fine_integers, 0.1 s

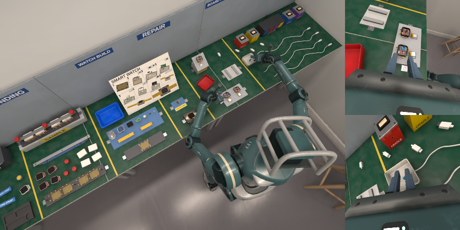R 730 -416 902, 70 8 -71, -12 -96 -23, 14. L 513 -45 925, 13 -75 -65, -99 -16 -1, 28. Base. Camera 72 469 2159, 33 -10 -94, -35 -94 -2
73047,-41631,90219,-27394,3021,-11071,1400,51303,-4458,92482,18710,-15893,8601,2765,0,0,0

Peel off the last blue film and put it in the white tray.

70786,-39301,92418,-27353,2654,-11005,2200,51280,-4458,92495,18712,-15896,8604,2765,-6,3,0
